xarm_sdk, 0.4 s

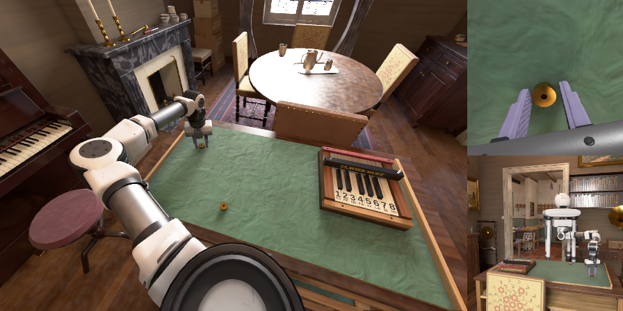R 816 135 29, 0 0 -100, 10 -99 0, 36. Base. Head -1 47. Camera 249 -1 572, 68 -1 -74, -2 -100 0
arm.set_servo_cartesian([815.9, 134.9, 28.8, -179.9, 0.0, 5.7])
arm.set_gripper_position(280)
base.move(0.0, 0.0, 0.0)
head.move(-1.0, 47.5)

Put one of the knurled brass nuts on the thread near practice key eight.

arm.set_servo_cartesian([815.9, 134.9, 28.7, -179.9, 0.0, 6.2])
arm.set_gripper_position(1)
head.move(-0.9, 47.4)
